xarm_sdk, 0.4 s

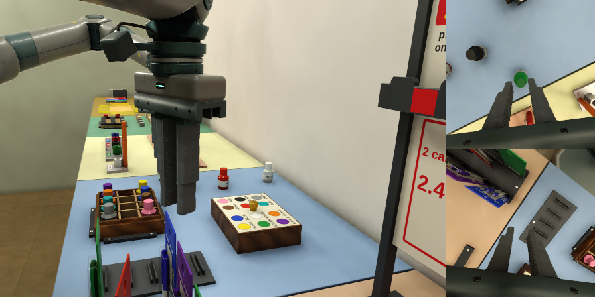R 525 -270 169, 0 0 -100, -50 87 0, 26. L 547 275 83, 0 0 -100, -96 27 0, 29. Base. Camera 476 -702 353, 24 94 -25, 97 -24 3
right.set_servo_cartesian([524.7, -270.4, 168.8, -180.0, 0.0, -149.9])
right.set_gripper_position(170)
left.set_servo_cartesian([546.9, 275.2, 82.9, -180.0, 0.2, -105.7])
left.set_gripper_position(190)
base.move(0.0, 0.0, 0.0)

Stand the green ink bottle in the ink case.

right.set_servo_cartesian([525.0, -270.3, 168.6, -180.0, 0.0, -149.9])
left.set_servo_cartesian([547.3, 274.2, 55.7, -180.0, 0.1, -105.9])
base.move(-0.1, 0.0, 0.0)
